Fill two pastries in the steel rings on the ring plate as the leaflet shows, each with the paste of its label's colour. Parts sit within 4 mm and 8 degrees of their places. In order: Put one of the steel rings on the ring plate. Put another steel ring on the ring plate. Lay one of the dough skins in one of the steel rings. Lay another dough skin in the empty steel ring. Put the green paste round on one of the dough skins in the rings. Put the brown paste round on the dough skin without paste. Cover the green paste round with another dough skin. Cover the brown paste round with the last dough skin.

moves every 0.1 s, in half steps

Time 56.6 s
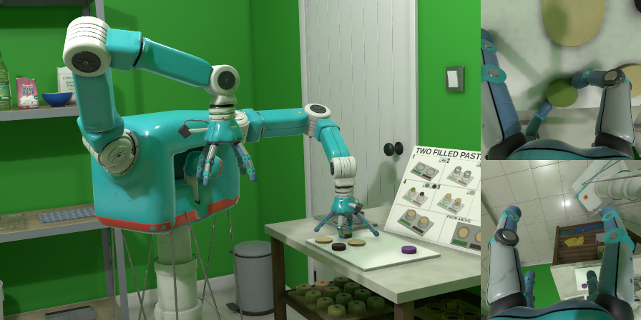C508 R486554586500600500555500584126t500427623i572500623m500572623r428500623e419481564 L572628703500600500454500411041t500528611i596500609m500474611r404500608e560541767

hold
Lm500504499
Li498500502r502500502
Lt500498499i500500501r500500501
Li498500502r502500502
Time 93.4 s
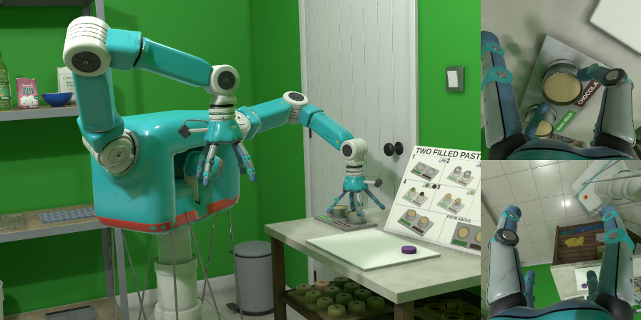C508 R486554586500600500555500584126t500427623i572500623m500572623r428500623e419481564 L589619744500600500505500400059t500536617i592500612m500465616r408500612e544531789

Li503500497
L500496500r498500498
L500484500
L500470500
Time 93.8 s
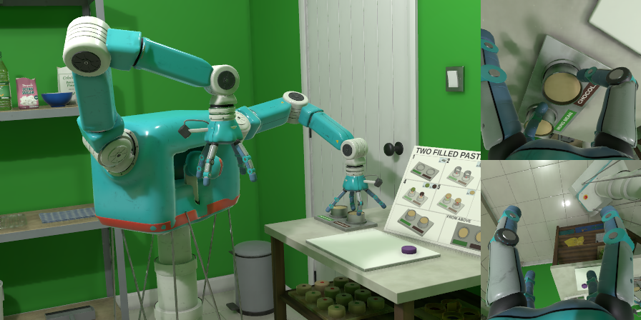C508 R486554586500600500555500584126t500427623i572500623m500572623r428500623e419481564 L589618744500600500505500400060t500536617i595500609m500463617r405500609e544530789

L498458502
L498448502
L500442502
L500442500
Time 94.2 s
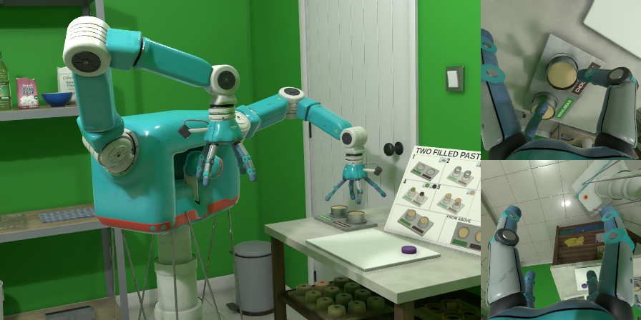C508 R486554586500600500555500584126t500427623i572500623m500572623r428500623e419480564 L589608744500600500505500400060t500536617i596500609m500463617r404500608e541526791

L498444500
L498444500
L500442502
L500444500
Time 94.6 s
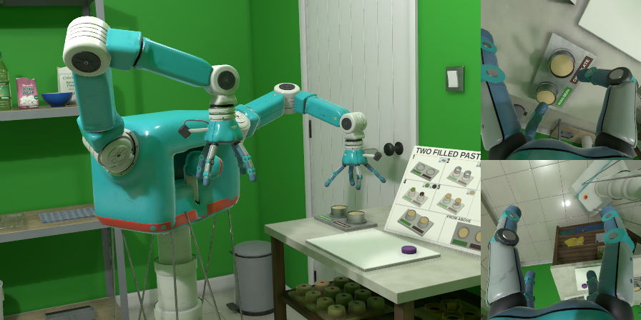C508 R486554586500600500555500584126t500427623i572500623m500572623r428500623e419480564 L589596744500600500505500400060t500536617i596500609m500463617r404500608e538522792

L500458500
L500472502
L498486502
hold
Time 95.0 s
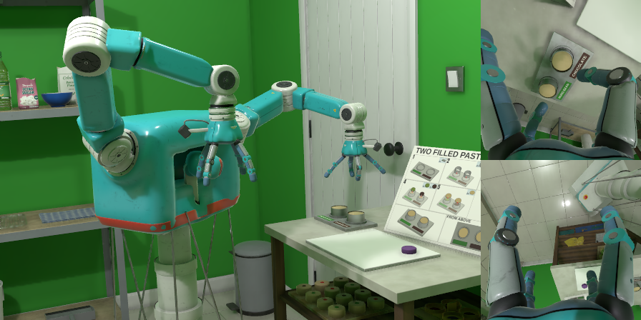C508 R486554586500600500555500584126t500427623i572500623m500572623r428500623e419480564 L589590744500600500505500400060t500536617i596500609m500463617r404500608e537521792

hold
hold
hold
hold
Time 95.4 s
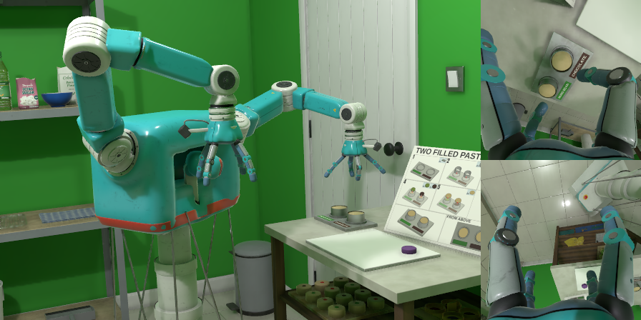C508 R486554586500600500555500584126t500427623i572500623m500572623r428500623e419481564 L589590744500600500505500400060t500536617i596500609m500463617r404500608e537521792

hold
hold
hold
